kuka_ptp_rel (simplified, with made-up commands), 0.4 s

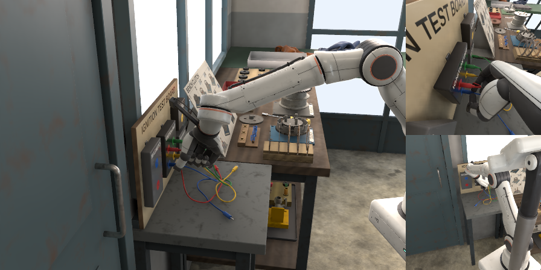R joints 9 33 79 -57 69 120, 758 -236 97, 51 -5 -86, -46 -86 -22, 0, tips 24 51 154, 27 77 157, 9 61 106, -14 57 94, -30 56 85. Torso joints 439. Base. Camera 867 906 724, -14 -90 -41, -99 16 -1

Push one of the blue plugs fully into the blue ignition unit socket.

GRIP(0.6)
SET_thumb({thumb_x 2.4, thumb_y 19.1, thumb_z -8.5})
SET_index({index_x 2.6, index_y -14.9, index_z -10.1})
SET_middle({middle_x 0.1, middle_y -0.2, middle_z -5.4})
SET_ring({ring_x 0.1, ring_y -0.7, ring_z -3.6})
SET_little({little_x 0.8, little_y -0.1, little_z -3.6})
